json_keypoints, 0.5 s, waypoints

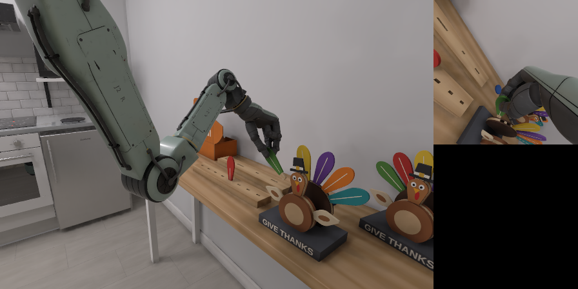R 615 -46 189, -7 -44 -90, 98 -19 1, 2, tips 20 46 148, 31 67 150, 9 66 150, -13 51 67. Base. Camera -39 -408 429, 71 64 -28, 67 -74 0
{"arm": {"points": [623.7, 6.8, 296.5, 604.2, -43.7, 188.8, 625.4, -47.8, 189.1], "thumb": [19.7, 45.7, 148.3], "index": [30.6, 66.8, 149.7], "middle": [8.6, 66.2, 149.9], "ring": [-13.4, 51.4, 67.3]}, "base": [0.0, 0.0, 0.000]}

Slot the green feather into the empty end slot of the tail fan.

{"arm": {"points": [622.7, -3.3, 285.7, 602.2, -60.8, 181.9, 621.9, -64.6, 182.0], "thumb": [20.5, 55.9, 145.1], "index": [29.6, 62.6, 148.2], "middle": [7.9, 61.6, 147.5], "ring": [-13.4, 51.0, 67.5]}}
